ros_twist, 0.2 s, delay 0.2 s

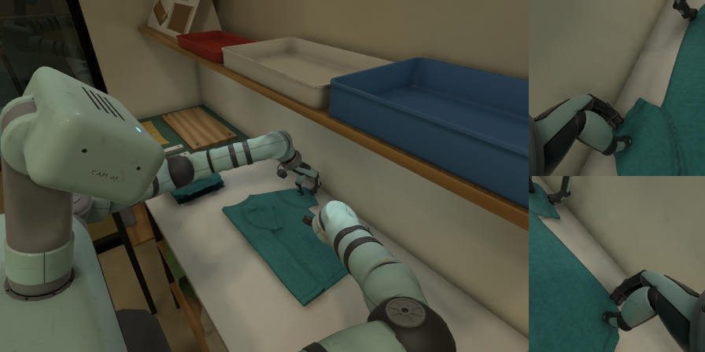R 690 -50 14, 7 0 -100, 100 2 8, 21, tips 12 23 104, 18 57 105, 3 56 105. L 759 200 14, 0 0 -100, -89 46 0, 21, tips 13 -23 104, 18 -56 105, 3 -56 105. Base. Camera 213 -346 609, 47 67 -57, 82 -58 -1

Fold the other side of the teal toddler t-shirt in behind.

right_twist: {linear: {x: -0.009, y: -0.001, z: -0.002}, angular: {x: 0.00, y: 0.00, z: 0.00}}
right_gripper: {position: 0.006}
right_thumb: {thumb_x: 0.002, thumb_y: 0.044, thumb_z: -0.012}
right_index: {index_x: 0.000, index_y: -0.025, index_z: -0.008}
right_middle: {middle_x: 0.000, middle_y: -0.012, middle_z: -0.005}
left_twist: {linear: {x: -0.007, y: 0.003, z: -0.001}, angular: {x: 0.00, y: 0.00, z: 0.00}}
left_gripper: {position: 0.006}
left_thumb: {thumb_x: 0.005, thumb_y: -0.045, thumb_z: -0.013}
left_index: {index_x: 0.000, index_y: 0.029, index_z: -0.010}
left_middle: {middle_x: 0.000, middle_y: 0.014, middle_z: -0.006}
cmd_vel: {linear: {x: 0.000, y: 0.000}, angular: {z: 0.00}}
